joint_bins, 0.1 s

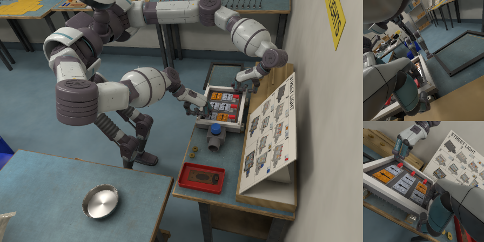R joints 140 44 -126 132 -137 63 -83, 626 -96 885, 3 -1 -100, 99 12 3, 14, tips 24 33 133, 26 83 135, 9 53 92. L joints 120 22 -103 59 124 -105 -134, 787 127 884, -2 -1 -100, 99 16 -2, 15, tips 24 -33 133, 26 -83 135, 9 -55 91. Torso joints 396. Base. Camera 995 -906 1769, -35 61 -71, 91 39 -12

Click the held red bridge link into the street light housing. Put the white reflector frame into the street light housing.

134 128 131 129 137 129 124 31 128 128 128 128 128 128 128 127 126 132 132 130 129 134 128 139 32 128 128 128 128 128 128 128 128 128 127 128 128 128
